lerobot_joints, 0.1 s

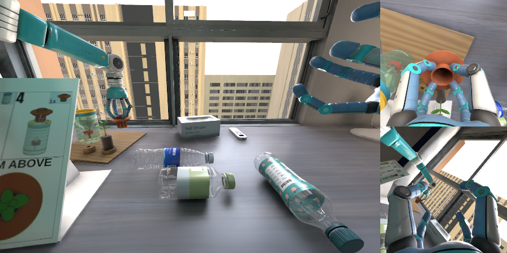R joints 27 12 -16 105 119 -52 23, 421 -9 287, 0 91 42, 100 0 1, 79, tips 0 -46 123, 46 0 123, 0 46 123, -46 0 123. L joints 79 84 -93 63 -70 76 -14, 470 618 120, -1 0 -100, 100 -10 -1, 37, tips 0 25 123, 28 0 123, 0 -26 123, -24 0 122. Torso joints 396. Base. Head 32 18. Camera 157 50 252, 81 50 -31, 53 -85 0
{"right_j1.pos": 27.0, "right_j2.pos": 12.0, "right_j3.pos": -16.0, "right_j4.pos": 104.8, "right_j5.pos": 119.5, "right_j6.pos": -52.0, "right_j7.pos": 22.6, "right_grip.pos": 63, "right_thumb_x.pos": 0.0, "right_thumb_y.pos": -46.4, "right_thumb_z.pos": 123.1, "right_index_x.pos": 46.5, "right_index_y.pos": 0.0, "right_index_z.pos": 123.2, "right_middle_x.pos": 0.0, "right_middle_y.pos": 46.1, "right_middle_z.pos": 123.0, "right_ring_x.pos": -46.3, "right_ring_y.pos": 0.0, "right_ring_z.pos": 123.3, "left_j1.pos": 79.1, "left_j2.pos": 84.4, "left_j3.pos": -93.3, "left_j4.pos": 63.0, "left_j5.pos": -69.6, "left_j6.pos": 76.0, "left_j7.pos": -14.2, "left_grip.pos": 30, "left_thumb_x.pos": 0.0, "left_thumb_y.pos": 24.7, "left_thumb_z.pos": 123.1, "left_index_x.pos": 27.7, "left_index_y.pos": 0.0, "left_index_z.pos": 123.2, "left_middle_x.pos": 0.0, "left_middle_y.pos": -26.1, "left_middle_z.pos": 123.0, "left_ring_x.pos": -23.8, "left_ring_y.pos": 0.0, "left_ring_z.pos": 122.3, "t1.pos": 396.3, "forward.pos": 0.0, "left.pos": 0.0, "turn_left.pos": 0.0, "pan.pos": 31.9, "tilt.pos": 18.1}

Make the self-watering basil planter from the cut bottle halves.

{"right_j1.pos": 27.1, "right_j2.pos": 12.0, "right_j3.pos": -16.0, "right_j4.pos": 104.8, "right_j5.pos": 119.4, "right_j6.pos": -52.0, "right_j7.pos": 22.7, "right_grip.pos": 63, "right_thumb_x.pos": 0.0, "right_thumb_y.pos": -46.2, "right_thumb_z.pos": 123.0, "right_index_x.pos": 46.8, "right_index_y.pos": 0.0, "right_index_z.pos": 123.2, "right_middle_x.pos": 0.0, "right_middle_y.pos": 46.5, "right_middle_z.pos": 123.0, "right_ring_x.pos": -46.6, "right_ring_y.pos": 0.0, "right_ring_z.pos": 123.3, "left_j1.pos": 84.9, "left_j2.pos": 87.5, "left_j3.pos": -93.8, "left_j4.pos": 62.9, "left_j5.pos": -69.9, "left_j6.pos": 82.3, "left_j7.pos": -15.5, "left_grip.pos": 18, "left_thumb_x.pos": 0.0, "left_thumb_y.pos": 15.4, "left_thumb_z.pos": 119.5, "left_index_x.pos": 12.7, "left_index_y.pos": 0.0, "left_index_z.pos": 117.2, "left_middle_x.pos": 1.0, "left_middle_y.pos": -12.1, "left_middle_z.pos": 118.0, "left_ring_x.pos": -12.8, "left_ring_y.pos": 0.0, "left_ring_z.pos": 118.3, "t1.pos": 395.9, "forward.pos": 0.0, "left.pos": 0.0, "turn_left.pos": 0.0, "pan.pos": 31.8, "tilt.pos": 18.1}
